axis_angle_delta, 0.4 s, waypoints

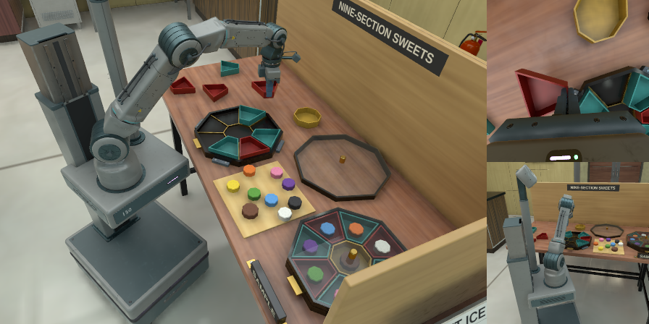R 264 555 85, 0 1 -100, 75 -66 -1, 2. Base. Camera 914 -368 790, -46 56 -69, 75 66 3

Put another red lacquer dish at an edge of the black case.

position: -2.6 -14.9 -0.2; rotation: -0.02 0.00 1.00 13.1; gripper: 0.0
base: 0.0 0.0 0.0
